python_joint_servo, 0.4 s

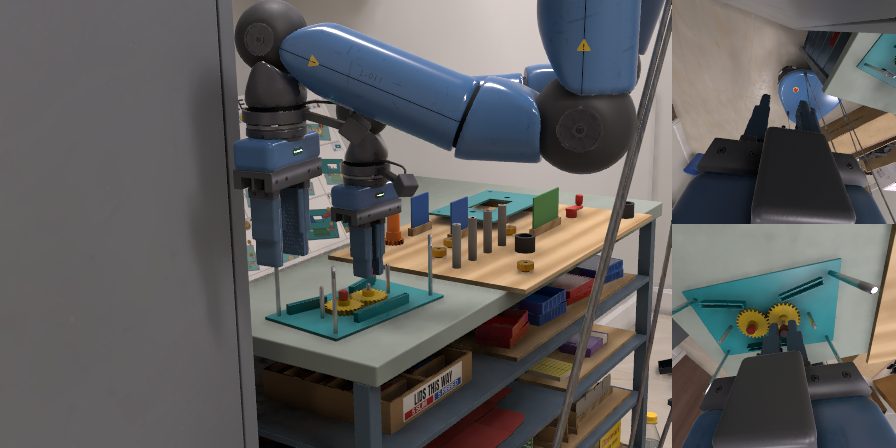R joints -26 9 79 0 -88 39, 450 -34 55, 0 0 -100, -22 -98 0, 13. L joints 14 -7 119 0 -112 -14, 371 289 173, 0 0 -100, 0 -100 0, 39. Torso joints 833. Base. Camera -204 1115 451, 51 -83 -24, -86 -51 -4
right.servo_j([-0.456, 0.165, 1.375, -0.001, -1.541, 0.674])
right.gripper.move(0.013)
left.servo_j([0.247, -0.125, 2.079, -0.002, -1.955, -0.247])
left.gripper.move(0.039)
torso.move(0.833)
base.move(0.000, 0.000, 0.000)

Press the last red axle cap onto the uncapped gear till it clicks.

right.servo_j([-0.457, 0.164, 1.364, 0.000, -1.525, 0.674])
right.gripper.move(0.000)
